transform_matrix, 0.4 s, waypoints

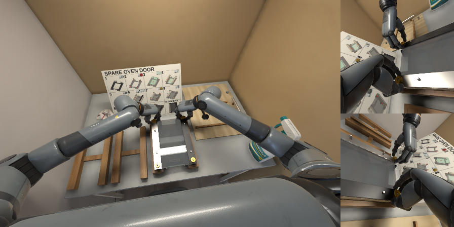R 507 -141 48, 1 -1 -100, 42 91 -1, 23, tips 17 27 123, 25 66 125, 6 66 124, -13 40 66. L 509 28 51, -1 0 -100, -50 87 1, 22, tips 17 -28 123, 25 -67 125, 6 -66 125, -13 -40 67. Base. Camera 121 -10 659, 57 -8 -82, -14 -99 0
right matrix: -0.908 0.419 0.005 0.507 0.419 0.908 -0.008 -0.141 -0.008 -0.005 -1.000 0.048; gripper: 0.023; thumb: 0.017 0.027 0.123; index: 0.025 0.066 0.125; middle: 0.006 0.066 0.124; ring: -0.013 0.040 0.066
left matrix: -0.867 -0.499 -0.009 0.509 -0.499 0.867 0.005 0.028 0.005 0.009 -1.000 0.051; gripper: 0.022; thumb: 0.017 -0.028 0.123; index: 0.025 -0.067 0.125; middle: 0.006 -0.066 0.125; ring: -0.013 -0.040 0.067
base: 0.000 0.000 0.000

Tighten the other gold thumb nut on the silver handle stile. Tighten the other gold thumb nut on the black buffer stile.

right matrix: -0.910 -0.414 0.002 0.509 -0.414 0.910 0.003 -0.142 -0.003 0.002 -1.000 0.049; thumb: 0.016 0.027 0.123
left matrix: -0.184 -0.983 -0.001 0.509 -0.983 0.184 0.001 0.025 -0.001 0.001 -1.000 0.050; index: 0.025 -0.066 0.125
